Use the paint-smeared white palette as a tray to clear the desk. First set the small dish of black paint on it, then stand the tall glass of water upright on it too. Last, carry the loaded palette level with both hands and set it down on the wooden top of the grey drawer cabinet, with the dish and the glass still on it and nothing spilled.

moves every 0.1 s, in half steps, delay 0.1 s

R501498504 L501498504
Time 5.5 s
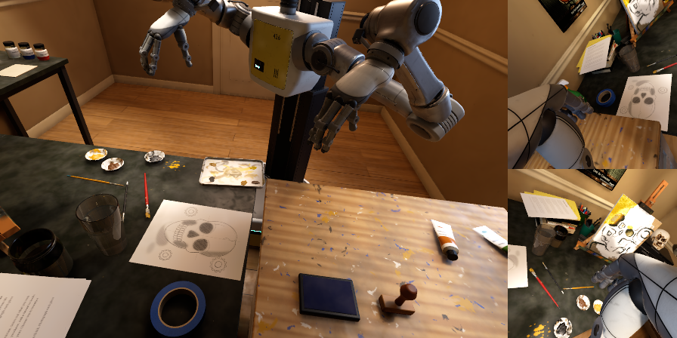C539 R446564444500600500422500437104t509490633i525612635m507613635r489613631e413522529 L548566369500600500578500563104t509510633i525388635m506387635r489387631e629573411

R501492504 L501492504
R501480502e501484498 L501478504e499480498
R499464502e501470498 L501464502e499466498
R499460504e499462498 L501458504e500460500
R502470506e499470496 L499468504e500468500
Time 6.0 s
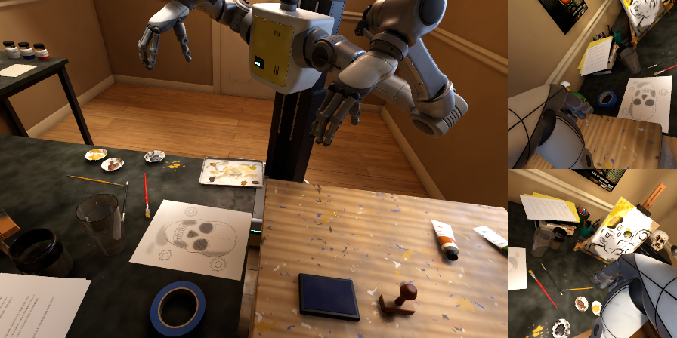C539 R446557444500600500422500437104t509490633i525612635m507613635r489613631e413516529 L548559370500600500578500563104t509510633i525388635m506387635r489387631e629567411

R501486504
R501496502
hold
hold
hold
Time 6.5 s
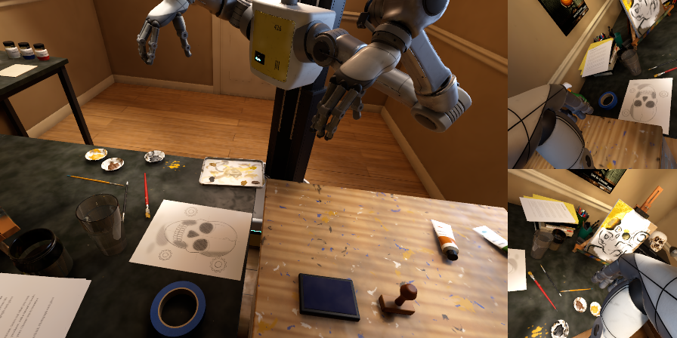C539 R446557444500600500422500437104t509490633i525612635m507613635r489613631e413514529 L548558369500600500578500563104t509510633i525388635m506387635r489387631e629565411

Ri500501500
Rt499495498i500507497m500503498r500501500
Rt498486494i500517491m500512494r500507496
Rt497477487i500524485m500520487r500515491
Rt498476484i500526479m500525480r500523484
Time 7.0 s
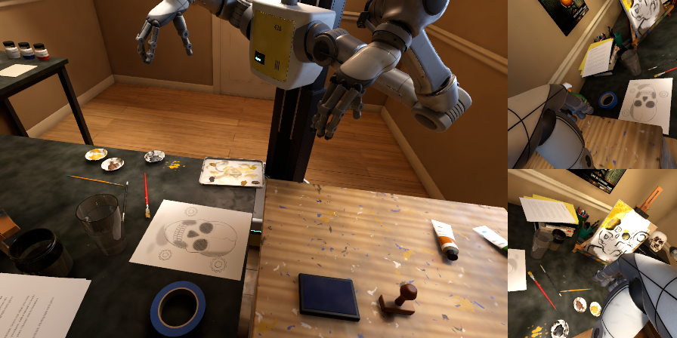C539 R446557444500600500422500437104t507477628i525626629m507623630r489620628e413514529 L548558369500600500578500563104t509510633i525388635m506387635r489387631e629565411

Rt499484487r500522482
Ri500509489m500510490r500513488
Rt500496496i500503496m500504496r500507492
Rm500502498r500504496
hold
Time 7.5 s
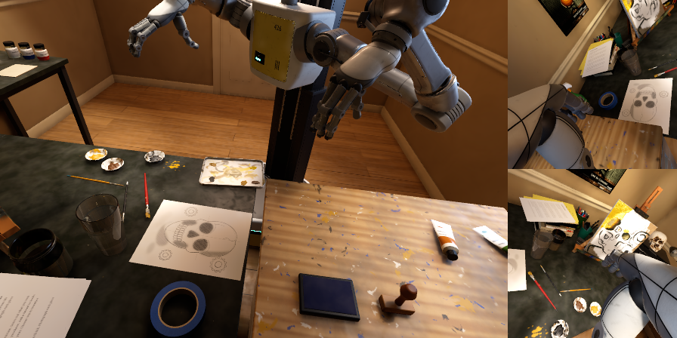C539 R446557444500600500422500437104t506461615i525642612m507642612r488643609e413514529 L548558369500600500578500563104t509510633i525388635m506387635r489387631e629565411

R503502503499500496500
R509508502499498490500
R516516500497496480500e490522503
R526522497496494468500e484532509
R536524494494494456500e478546512
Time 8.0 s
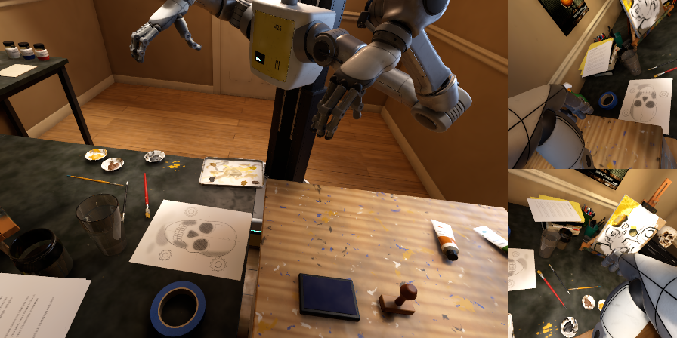C539 R451560443517599499425512434104t506461615i525642612m507643612r488643608e411518530 L548558369500600500578500563104t509510633i525388635m506387635r489387631e629565411

R544520492491496442500e476556517
R549514491488498433500e471566524
R553500488483502422500e470574529
R558478484480512410500e472584528 L501496504
R563456481482522397500e477582529
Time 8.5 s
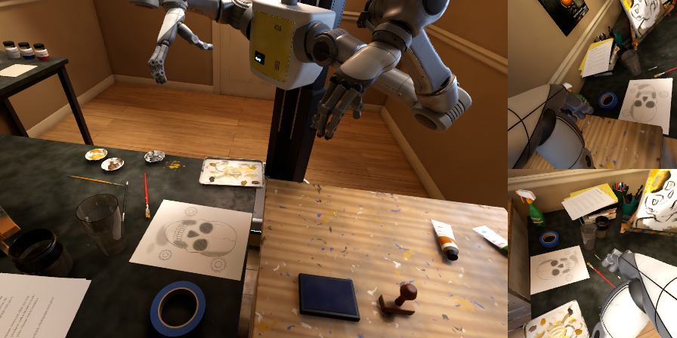C539 R467559438573567486443548433104t506461615i525642612m507643612r488643608e404534536 L548558370500600500578500563104t509510633i525388635m506387635r489387631e629565411

R568432477488534385500e483578523
R564412475499542374500e489578513
R551398476513546366500e496572507
R527396478526544358500e498574509
R496398476536542349500e502574506
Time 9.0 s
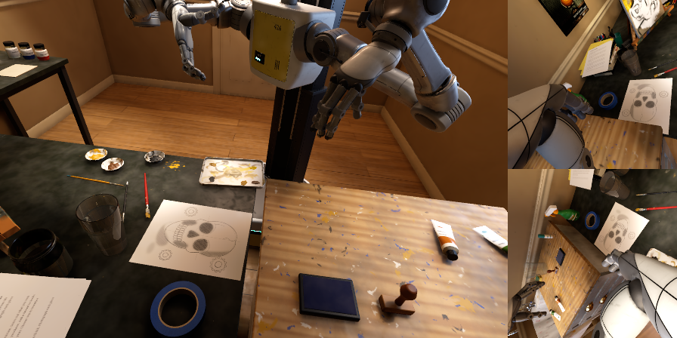C539 R481535431588481456494587450104t506461615i525642612m507643612r488643608e402551539 L548558369500600500578500563104t509510633i525388635m506387635r489387631e629565411

R462414473545538343500e503576510 L501498504
R438436469551534337500
R429462465552528339500
R439490465546524349500
R460514465540520363500
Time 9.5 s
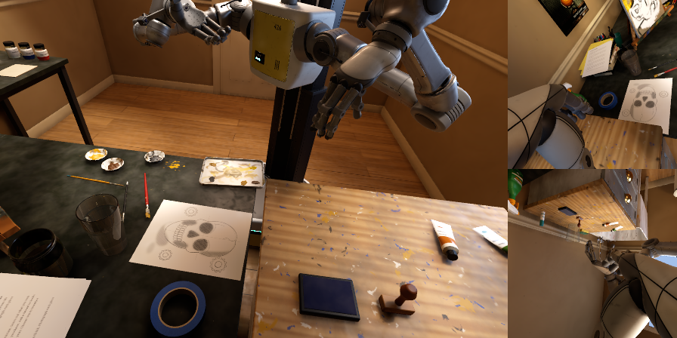C539 R462520419493445417591531472104t506461615i525642612m507643612r488643608e404567539 L548558370500600500578500563104t509510633i525388635m506387635r489387631e629565411

R479536468537518376500e544584455
R493560473538518386500e550582453
R502586479544520395500e552576455
R510604485548520402500
R523620494550520410500
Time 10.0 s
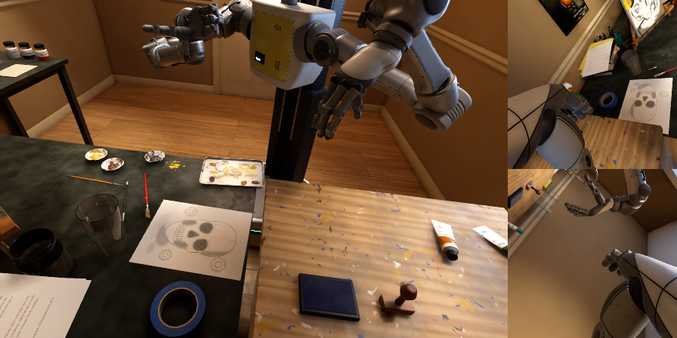C539 R459542412453510412578459453104t506461615i525642612m507643612r488643608e415586529 L548558370500600500578500563104t509510633i525388635m506387635r489387631e629565411

R536626503553518419500
R545632515557518427500
R546640523560518432500
R537654529565520435500
R524670537570524436500e541546497
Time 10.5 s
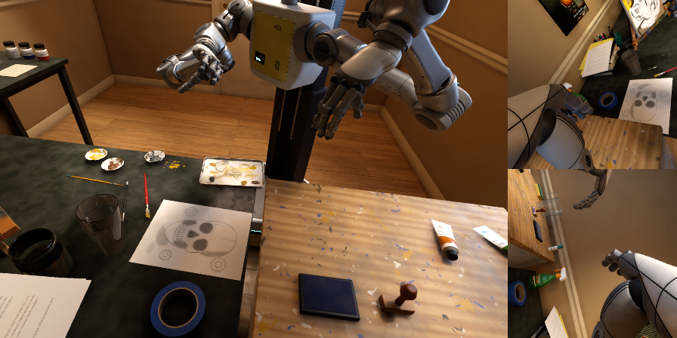C539 R469578416465571439542453422104t506461615i525642612m507643612r488643608e429601523 L548558370500600500578500563104t509510633i525388635m506387635r489387631e629565411

R513670542569528440500e527538507
R506654546563530450500e518530512
R504628545556528460500e513522511
R503598541544522470500e509516510
R503572532533518477500e506512507
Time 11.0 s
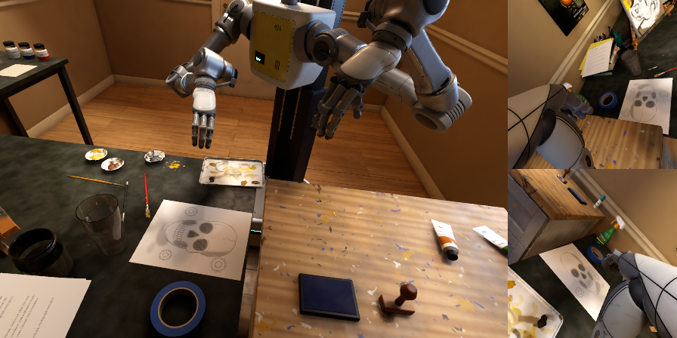C539 R472618429495600493505493400104t506461615i525642612m507643612r488643608e434609526 L548558369500600500578500563104t509510633i525388635m506387635r489387631e629565411

R500546525521512486500e503508505
R500520515511506493500e502504501
R500504506e499500498
hold
R501498502
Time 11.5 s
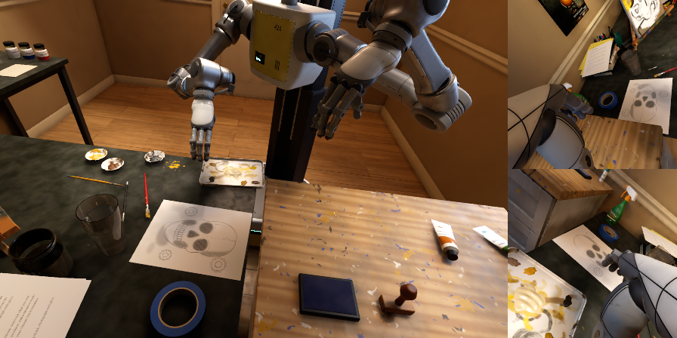C539 R472623431500600500500500400104t506461615i525642612m507643612r488643608e434610527 L548558369500600500578500563104t509510633i525388635m506387635r489387631e629565411

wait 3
R499496504
hold
R501496504
hold
hold
R509502502e499494496
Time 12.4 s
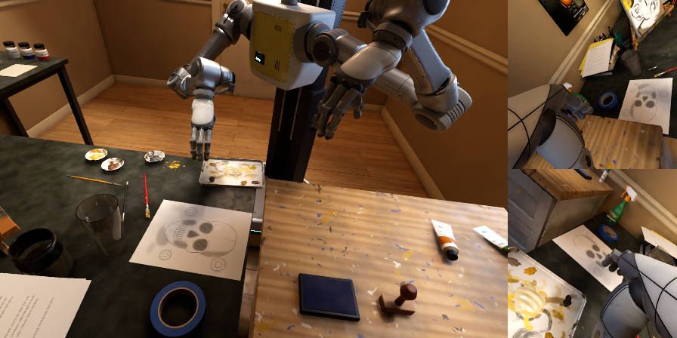C539 R472622432500600500500500400104t506461615i525642612m507643612r488643608e434610527 L548558370500600500578500563104t509510633i525388635m506387635r489387631e629565411

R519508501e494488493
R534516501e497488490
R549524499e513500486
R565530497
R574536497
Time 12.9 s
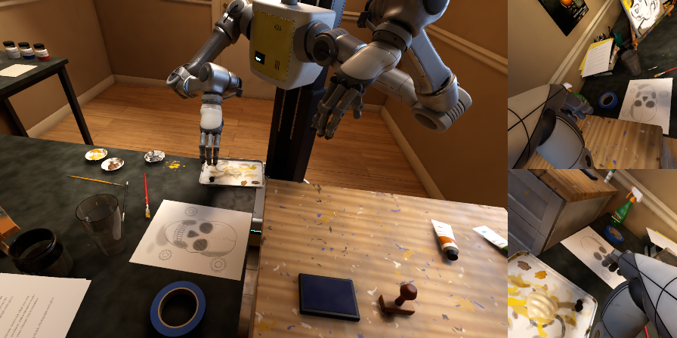C539 R482628431500600500500500400104t506461615i525642612m507643612r488643608e436610525 L548558370500600500578500563104t509510633i525388635m506387635r489387631e629565411

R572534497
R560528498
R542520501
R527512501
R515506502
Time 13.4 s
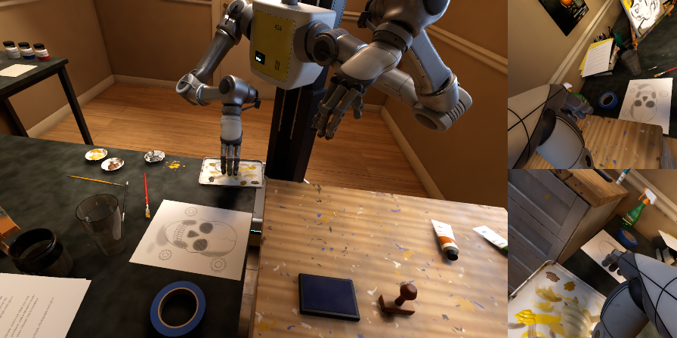C539 R496635430500600500500500400104t506461615i525642612m507643612r488643608e445614522 L548558370500600500578500563104t509510633i525388635m506387635r489387631e629565411

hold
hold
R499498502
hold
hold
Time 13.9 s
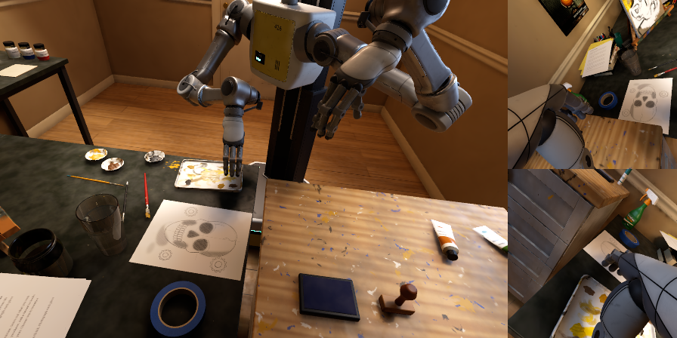C539 R496635430500600500500500400104t506461615i525642612m507643612r488643608e445615522 L548558370500600500578500563104t509510633i525388635m506387635r489387631e629565411

hold
R489498499
R474500495
R451504486
R433508481
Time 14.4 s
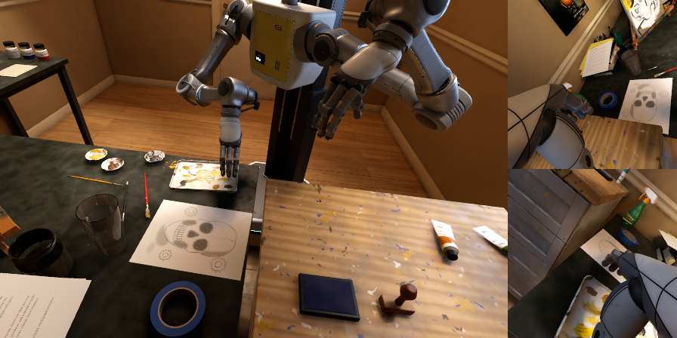C539 R489636428500600500501500400104t506461615i525642612m507643612r488643608e443614523 L548558370500600500578500563104t509510633i525388635m506387635r489387631e629565411

R421510478500502500500
R421512478
R440522483
R460532490
R481540497
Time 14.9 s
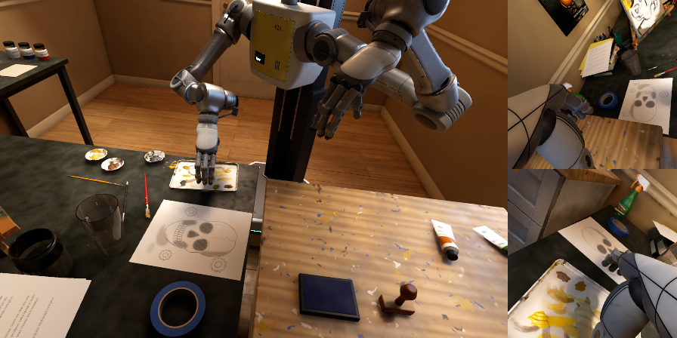C539 R475641423500600501500501400104t506461615i525642612m507643612r488643608e437612526 L548558369500600500578500563104t509510633i525388635m506387635r489387631e629565411

R492540500
R499532502
R501520504
R501508504
hold
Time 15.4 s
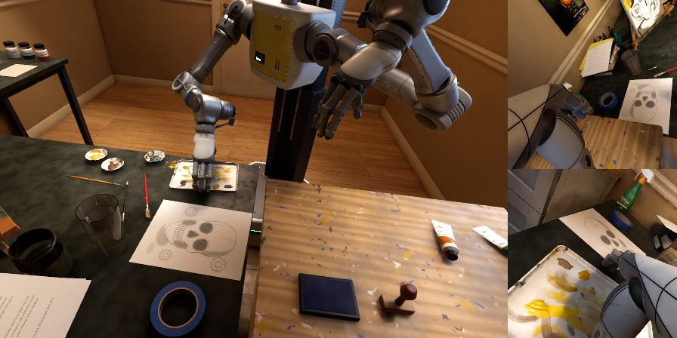C539 R473648423500600500500500400104t506461615i525642612m507643612r488643608e439615528 L548558370500600500578500563104t509510633i525388635m506387635r489387631e629565411

hold
Ri500498502m500498502r500498502
Rt500503502i500495505m500495505r500495505
Rt501507505i500492508m500492508r500491508
Rt501509509i500490510m500490510r500489510
Rt500506506i500499500m499500500r500495505
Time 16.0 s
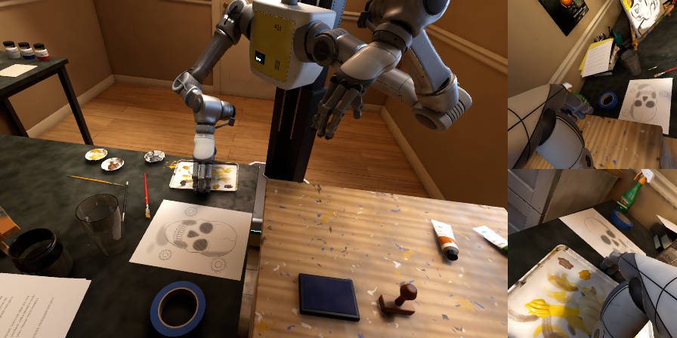C539 R473648423500600500500500400104t506466619i525635620m507635620r489635616e439615528 L548558370500600500578500563104t509510633i525388635m506387635r489387631e629565411

Rt499504502i500498500m500500499r500496504
Rt499503500r500499500
Rt500506502i500496503m500497502r500498501
Rt500506503
Rt499506503
Rt499505502
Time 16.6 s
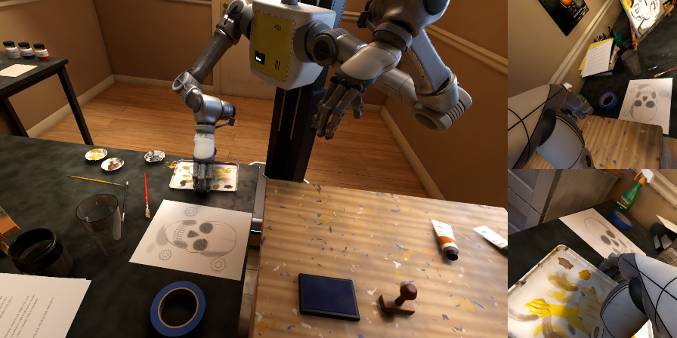C539 R473648423500600500500500400104t506469621i525633620m506634620r489633618e439615528 L548558370500600500578500563104t509510633i525388635m506387635r489387631e629565411

Rt499505503
Rt499504503r500498501
Rt499504503
R501500504500504500500t499504502
R503500505500508500500t499504502
R505500509500514500500t499505502m500498501e509508502
R508500514500522500500t499505502e515514502
R509500518498530501500t499505502
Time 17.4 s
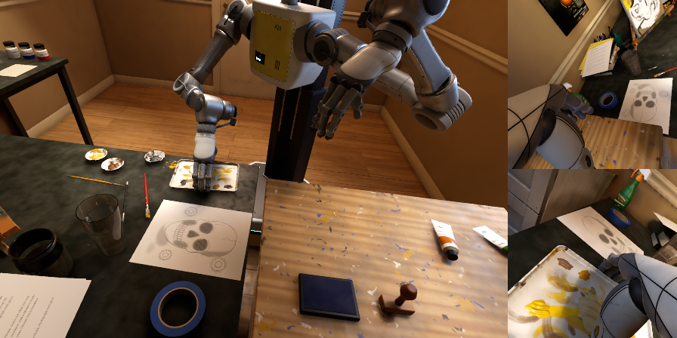C539 R474648424500600500493500400104t507469621i525633620m506634620r489633618e440616528 L548558369500600500578500563104t509510633i525388635m506387635r489387631e629565411

R512502520498534501500t499504502
R512502520500534500500t499504502r500498501
R514502521500534500500t499505503
R514502521500536500500t499505503
R512502522500536500500t499505503
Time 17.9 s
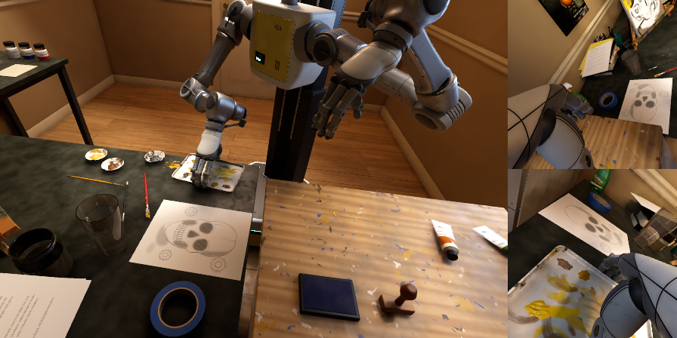C539 R477648429500600500462500408104t507470620i525633620m507634620r489633618e449622529 L548558370500600500578500563104t509510633i525388635m506387635r489387631e629565411

R512502520500536500500t499505503i499498501
R512502520501536502500t499504503r500497501
R512502522501536502500t499505503e533510491
R512502522501536502500t499504503e520502488
R512502522500536500500t499505502i500499501r500498501e510494483
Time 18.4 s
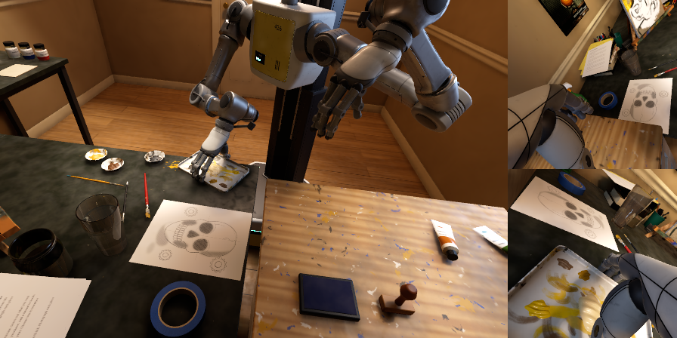C539 R479648433500600500438500422104t507470621i525633620m507634621r489632618e457626528 L548558370500600500578500563104t509510633i525388635m506387635r489387631e629565411

R512500520500534500500t499505503e505490482
R511502518500530500500t499505502e503488481
R509502516501528502500t499505503i499498501e499486482
R506500513501520502500t499504502e497488482
R505500509500514500500t499505503e496490486
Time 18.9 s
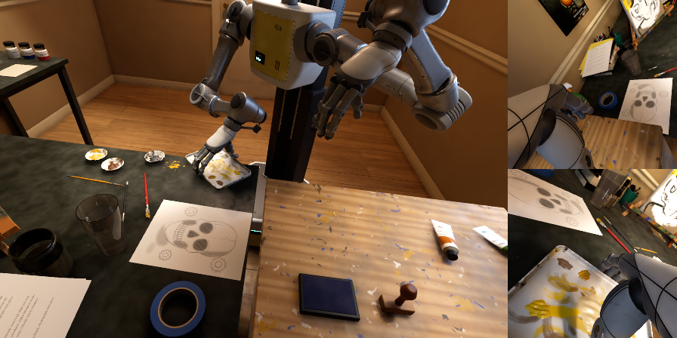C539 R482648437500600500420500441104t507470621i525633620m506634620r489632618e456623524 L548558370500600500578500563104t509510633i525388635m506387635r489387631e629565411

Rt499504502
Rt499504502
Rt499504502r500497502
Rt499504502
Rt499503502i500499501m500499501r500498501
Rt500501501i500499500m500499500r500499500
Rt500500499i500500499m500500499r500500499
Rt500499499i500501499m500501499r500501499
Rt500499499m500502499r500502499
Rt500498499i500502499m500502499r500502499
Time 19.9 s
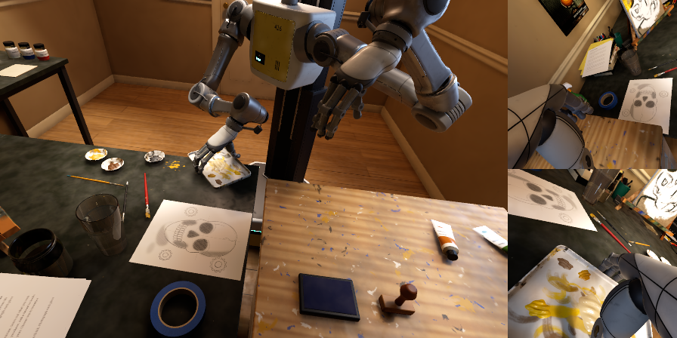C539 R482648438500600500417500444104t506468619i525635619m506636619r489634617e456622523 L548558370500600500578500563104t509510633i525388635m506387635r489387631e629565411

Rt500496498i500503497m500503497r500503497
Rt499493495i500506494m500505495r500506494
Ri500505495r500506494
Ri500503497
Rt500499499
R501496502e497492495
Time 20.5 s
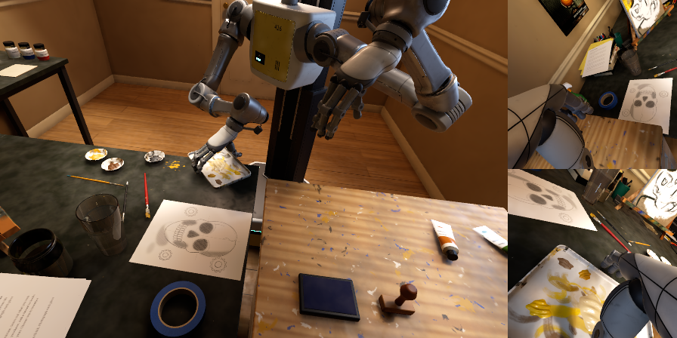C539 R482648438500600500417500444104t506462615i525641614m506641614r489641610e456623523 L548558370500600500578500563104t509510633i525388635m506387635r489387631e629565411

R501492502e487486491
R501480502e481478484
R501468502e485478481
R499466502
R499472502
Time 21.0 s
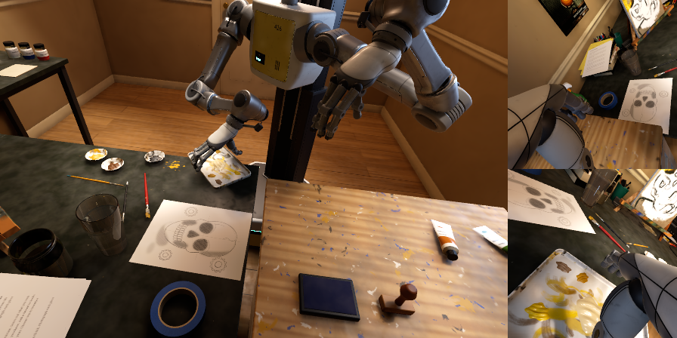C539 R482644437500600500417500444104t506462615i525640614m506641614r489641610e453618520 L548558369500600500578500563104t509510633i525388635m506387635r489387631e629565411

hold
R501494502
hold
hold
R499492502t500504502i500497503m500496503r500497503
R493486504500496500500t501507506i500493506m500493506r500493506
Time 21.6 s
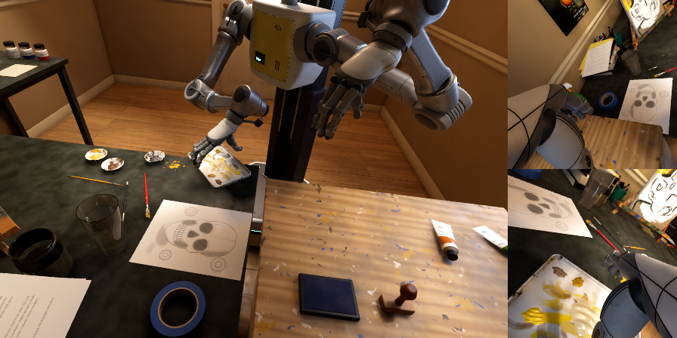C539 R482641437500600500417500444104t506463616i525640614m506640615r489641611e453618520 L548558369500600500578500563104t509510633i525388635m506387635r489387631e629565411

R479480506500490500500t501510509i500490509m500490509r500490509
R462478506500484500500t501512509i500489510m500489510r500489509
R442480507500474500500t501511506i500489509m500489509r500489509e419460522
R428482509500466500500t500504503i500500499m500500499r500496504e387436533
R416484510500462500500t499503502i500499499m500501498r500497503e388436547
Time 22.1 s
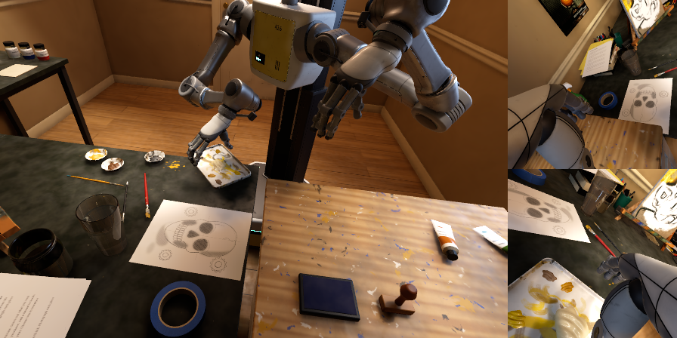C539 R473637438500600500426500432104t507477626i525626627m506626627r489626623e437610524 L548558369500600500578500563104t509510633i525388635m506387635r489387631e629565411

R412486511499462498500t499494498i500497502m500497502e408452560
R412488511498462499500t500498498i500497503m500496504r500497502e421460567
R412488511498460499500t500499499i500497503
R412488511499460498500t500503500i500497502m500498502
R410488512499460498500t501504501
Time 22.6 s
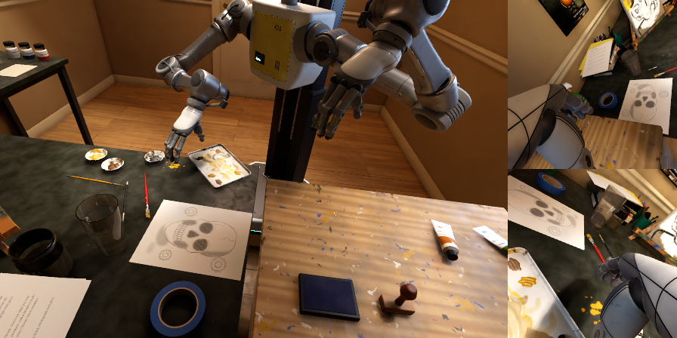C539 R451634440500600500454500411104t507476626i525625627m506625628r489624625e416599541 L548558370500600500578500563104t509510633i525388635m506387635r489387631e629565411

R412490511498460499500t500503501i500498501m500498501
R412488511498462499500t500501500
R420488511498466501500
R432490508498470501500t500504501i500498501m500498500
R450492507499478498500t500500499i500501500m500501500
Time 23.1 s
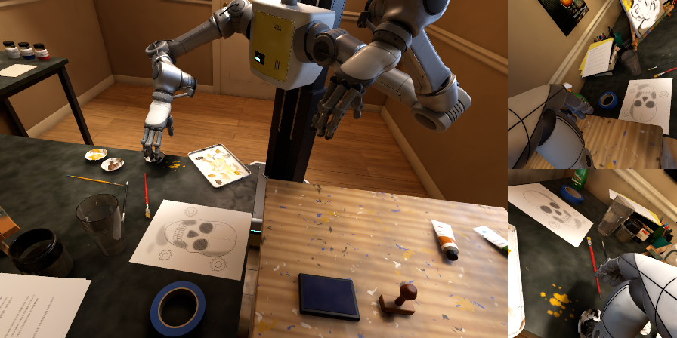C539 R430632442499600500486500401104t508479627i525622629m506623629r489623625e406587553 L548558370500600500578500563104t509510633i525388635m506387635r489387631e629565411

R469494506499488498500t500501500i500501500m500501500
R485496504t500499500m500501500
R497498503498498501500
hold
R501498502
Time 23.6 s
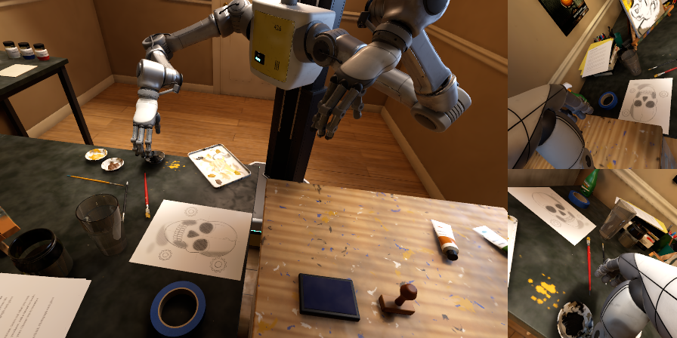C539 R424631443500600500495500400104t508480627i525623629m506623629r489623625e404585555 L548558370500600500578500563104t509510633i525388635m506387635r489387631e629565411

R501500502t500502501i500498501m500498501r500498501
R501508502t501505503i500494503m500495503r500494503
R501518502t501508505i500491505m500491505r500491505
R501532502t501510506i500489506m500489505r500489505
R501544504t500503501i500489504m500489503r500489503e510520497
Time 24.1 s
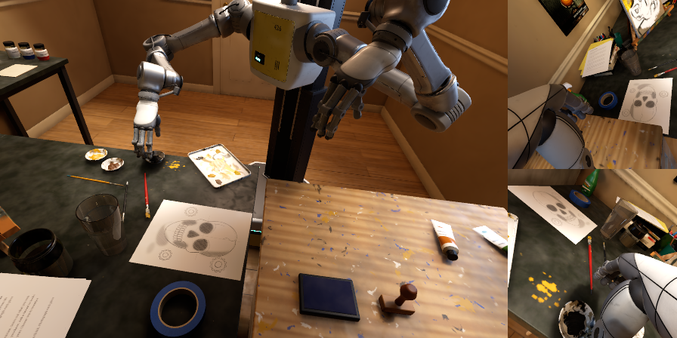C539 R424636443500600500495500400104t509489633i525613634m506613635r489613631e405587555 L548558370500600500578500563104t509510633i525388635m506387635r489387631e629565411

R501548504t500501500i500489502m500489501r500489501
R501540502500500500500t500502501i500490500m500489500r500490500
R501532502t501507502i500491500m500489500r500490500
R501520502t501510502i500490500m500489501r500490500
R501508502t501509501i500489500m500489500r500489500
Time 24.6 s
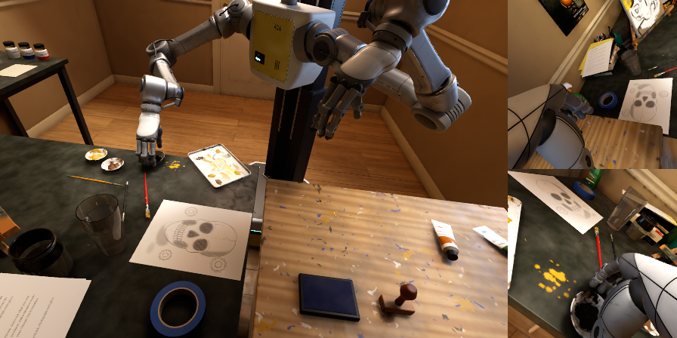C539 R424645443500600500495500400087t509495634i525598636m506597635r489598631e407592555 L548558369500600500578500563104t509510633i525388635m506387635r489387631e629565411

Rt501509500i500490500m500495500r500495500
Rt502509500i500497500m500495500r500495500
Rt502509500i500497500m500496500r500496500
Rt502510500
Rt500501500m500499500
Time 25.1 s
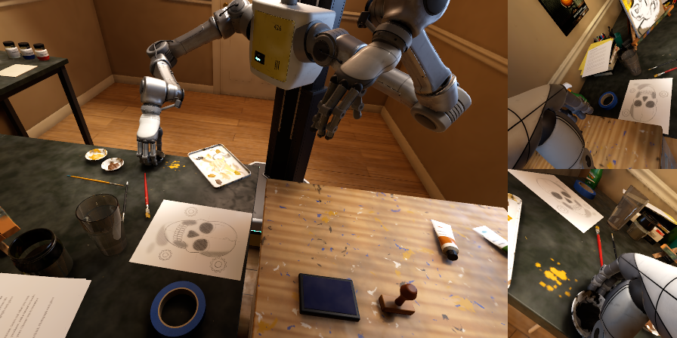C539 R424645443500600500495500400064t512508634i525588636m506589636r489589631e408592555 L548558369500600500578500563104t509510633i525388635m506387635r489387631e629565411

Rt500504500i500495500m500498500r500494500
Rt500507500i500493499m500496499r500494500
Rt500509499
Rt500511499i500493499m500494499r500497500
Rt500512499r500499500
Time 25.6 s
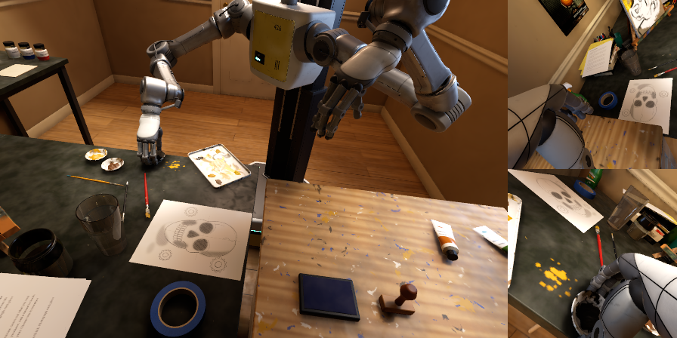C539 R424645443500600500495500400059t512510634i525584635m506587635r489583631e408592555 L548558369500600500578500563104t509510633i525388635m506387635r489387631e629565411

Rt500512500i499493500m500494500
Rt500509500i499495500r500499500
Rt500507500i499496500m500495500 Le515478508
Rt500506500i500497500m500496500 Le527460515
R501498504t500504500i500498500m500497500 Le533448522
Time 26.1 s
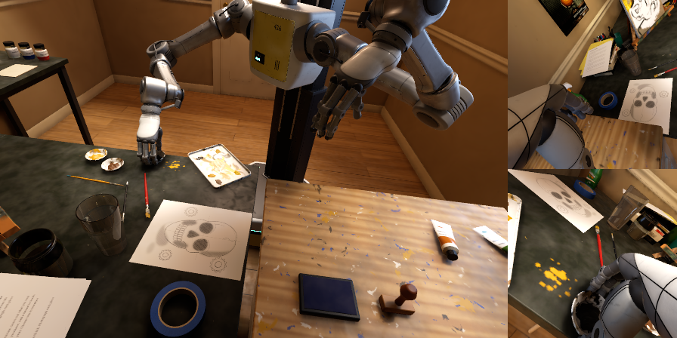C539 R424645443500600500495500400060t512509634i525584636m506586636r489583631e407592555 L548558370500600500578500563104t509510633i525388635m506387635r489387631e632561413

Rt500504500m500497499 Le530452521
Rt500503500 Le526448520
Rt500504500 Le520458520
Rt500506500 L499494502e517458516
R501492502t500507500 L495504503501498502500e511472511
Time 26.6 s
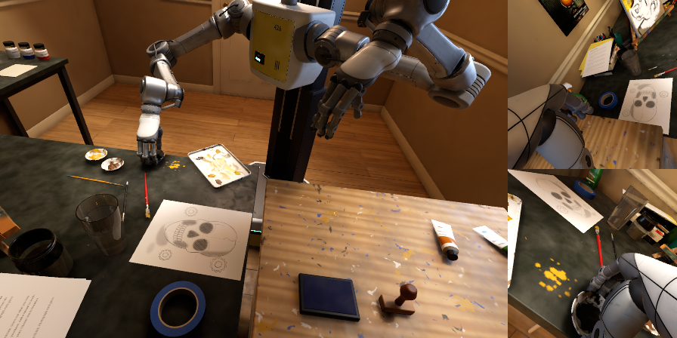C539 R424645443500600500495500400060t512509634i525583636m506586635r489583631e408592555 L548558369500600500578500563104t509510633i525388635m506387635r489387631e638550418

R501482502t500507500 L486506502500494506500e501488502
R504466501t500506500 L471512502501488512500
R513460501t500505500 L457520501503484518500
R530456496t500505500 L446526500504480522500
R549464491t500505500 L438530500504476524500
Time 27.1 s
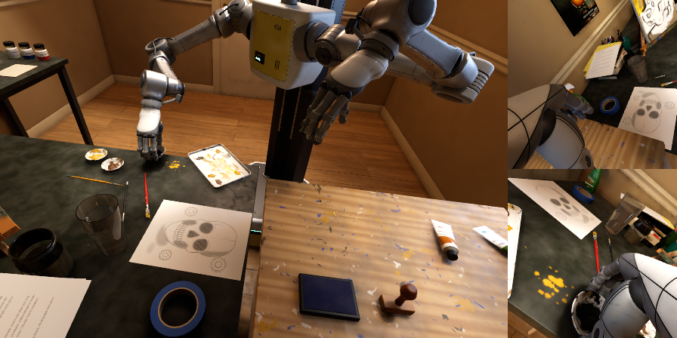C539 R426638442500600500494500400059t512509634i525583636m506586635r489583631e406589554 L538563369489599502570506571104t509510633i525388635m506387635r489387631e638549418

R574474484500498500500t500505500 L434532501505472526500
R594486481t500505500 L432534500503472528500
R608496477500498500500 L430534500503472528500
R612498478500498500500e533520439 L430534500503474528500
R612498478500496500500 L430534502503474528500e474472480
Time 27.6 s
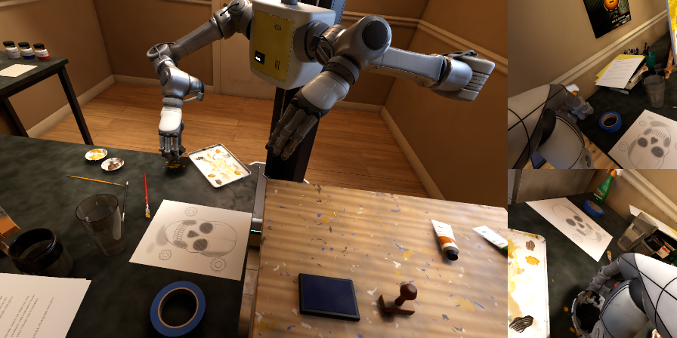C539 R450634437500600500496500400059t512509634i525583636m506586635r489583631e412593542 L520572368467594501548516586104t509510633i525388635m506387635r489387631e634545414

R610498478 L432534502503474528500e467462478
R598498480 L439530504505476526500
R585498483 L447526504504480524500
R577500485500498500500 L453524502502480522500e462490473
R575504486 L452524498502478522500
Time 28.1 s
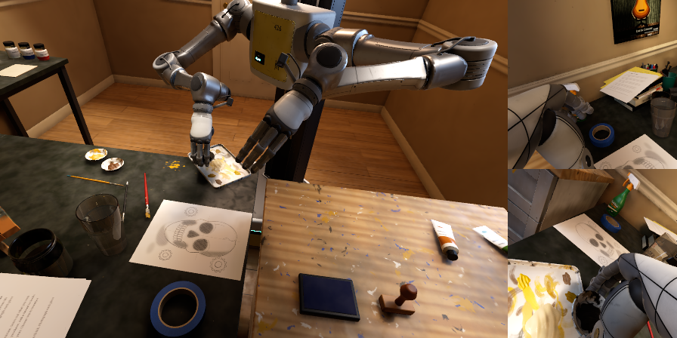C539 R474635432500600500497500400059t512509634i525583636m506586635r489583631e423597528 L504580368449586496526520595104t509510633i525388635m506387635r489387631e625536408

R572510485 L444526499504478524500
R559518488 L434532501505478526500
R540528493 L428536503505476526500
R520530499498498499500 L427536505505474526500
R507528502 L427536505505472526500e406628488
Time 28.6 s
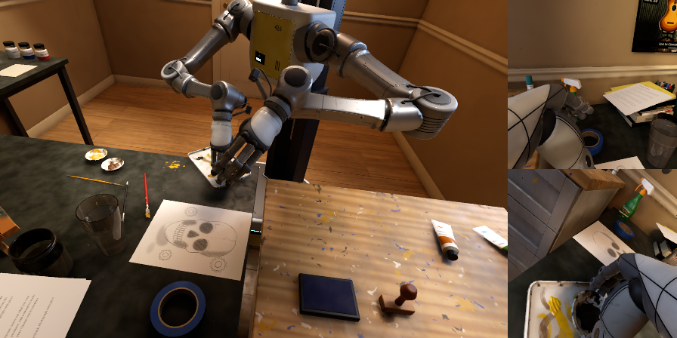C539 R487640428500600500498500400059t512509634i525583636m506586635r489583631e431602522 L487588366433573487501519598104t509510633i525388635m506387635r489387631e608571399

R503520505 L429536505505472528500
R501510504500500500500 L428534503503474528500
R501504502 L430536502503474526500
L428536503505472526500e402590522
L428536503505472526500e400576527
